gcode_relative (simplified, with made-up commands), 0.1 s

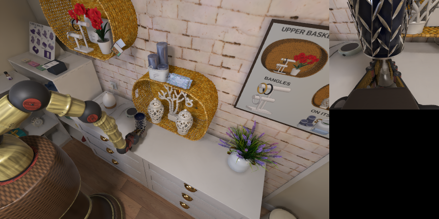R 692 -174 70, 92 10 -38, 11 -99 0, 22. Base. Camera 65 -723 1113, 63 33 -70, 47 -88 0

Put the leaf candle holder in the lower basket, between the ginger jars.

G91 G1 X-1.6 Y-2.6 Z18.6 A0.0 B0.0 C0.0 S13.3
